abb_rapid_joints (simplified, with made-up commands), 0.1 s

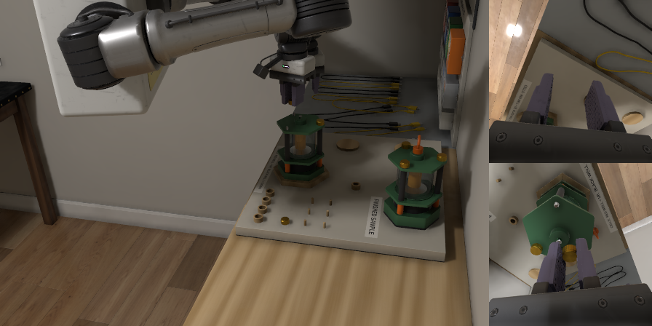R joints 100 1 -109 105 96 -69 -133, 379 93 231, 0 -1 -100, -82 57 0, 17. L joints 67 69 -85 116 75 -79 -34, 424 352 154, 0 0 -100, 99 12 0, 42. Torso joints 533. Base. Camera 339 -1117 728, -6 87 -48, 100 4 -6
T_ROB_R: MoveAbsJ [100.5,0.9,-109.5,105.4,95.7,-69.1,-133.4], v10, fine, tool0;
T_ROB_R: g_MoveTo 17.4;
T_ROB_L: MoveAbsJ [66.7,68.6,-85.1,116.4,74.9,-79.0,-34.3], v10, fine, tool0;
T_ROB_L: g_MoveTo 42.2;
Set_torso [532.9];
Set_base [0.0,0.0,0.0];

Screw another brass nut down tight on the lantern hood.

T_ROB_R: MoveAbsJ [98.4,-4.1,-109.3,99.3,95.6,-69.2,-150.9], v300, fine, tool0;
T_ROB_R: g_MoveTo 11.8;
T_ROB_L: MoveAbsJ [66.7,68.5,-85.1,116.4,74.9,-78.9,-34.3], v10, fine, tool0;
Set_base [0.0,-0.1,0.0];
